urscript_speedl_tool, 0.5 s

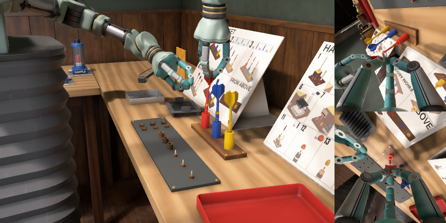R 113 205 925, -3 99 14, 53 14 -84, 1, tips 0 -9 147, 9 7 147, -5 3 145. L 56 257 1006, 57 38 -73, -23 93 30, 0, tips 0 7 147, 7 -4 147, -7 -4 147. Base. Camera 1164, 0 32 95, 100 1 0

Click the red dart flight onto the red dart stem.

speedl(in_tool([-0.001, -0.006, 0.018, -0.10, -0.03, -0.06]), a=5) # right
rq_move(255) # right
set_thumb([0.000, 0.000, 0.000]) # right
set_index([0.000, 0.000, 0.000]) # right
set_middle([0.000, 0.000, 0.000]) # right
speedl(in_tool([0.000, 0.000, 0.000, 0.00, 0.00, 0.00]), a=5) # left
rq_move(255) # left
set_thumb([0.000, 0.000, 0.000]) # left
set_index([0.000, 0.000, 0.000]) # left
set_middle([0.000, 0.000, 0.000]) # left
set_base([0.000, 0.000, 0.000])
